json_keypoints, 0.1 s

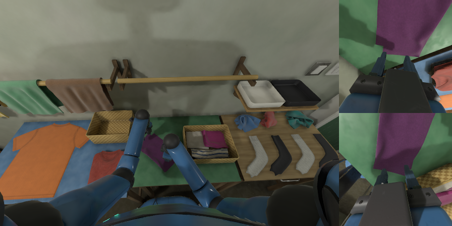R 391 -13 861, 9 6 -99, 94 -32 7, 48. L 546 134 838, 2 6 -100, -78 62 2, 50. Base. Head -3 52. Camera 106 -4 1626, 62 -3 -78, -5 -100 0
{"right": {"points": [379.8, -19.7, 980.7, 358.8, -1.8, 859.1, 422.9, -23.6, 863.8]}, "left": {"points": [543.8, 126.9, 957.5, 518.5, 155.9, 838.5, 573.6, 112.2, 836.9]}, "base": [0.0, 0.0, 0.000], "head": [-0.053, 0.900]}

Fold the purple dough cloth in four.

{"right": {"points": [388.1, -26.1, 981.1, 366.9, -10.7, 859.2, 433.4, -23.2, 865.0]}, "left": {"points": [543.1, 125.5, 956.6, 517.7, 155.4, 837.9, 574.7, 114.2, 836.1]}, "base": [0.1, 0.0, 0.000]}
